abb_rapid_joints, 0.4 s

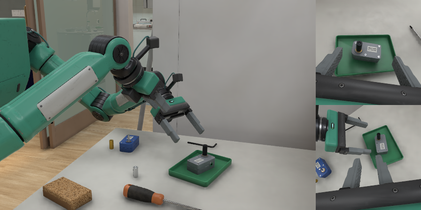R joints 62 42 -45 105 -105 73 0, 669 -153 1008, 45 55 -71, 77 -63 0, 28. L joints 48 9 -42 89 -147 64 7, 739 -52 896, 62 -53 -59, -65 -76 0, 94. Torso joints 556. Camera 778 -948 1242, -14 95 -28, 99 14 0
T_ROB_R: MoveAbsJ [62.4,42.0,-45.3,104.5,-105.3,73.4,-0.1], vmax, fine, tool0;
T_ROB_R: g_MoveTo 27.6;
T_ROB_L: MoveAbsJ [47.6,8.7,-41.6,89.0,-146.7,64.2,7.2], vmax, fine, tool0;
T_ROB_L: g_MoveTo 94.2;
Set_torso [555.7];

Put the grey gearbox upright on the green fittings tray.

T_ROB_R: MoveAbsJ [62.5,42.0,-45.3,104.5,-105.3,73.4,-0.1], vmax, fine, tool0;
T_ROB_L: MoveAbsJ [48.1,10.9,-40.6,94.6,-145.3,68.7,9.0], vmax, fine, tool0;
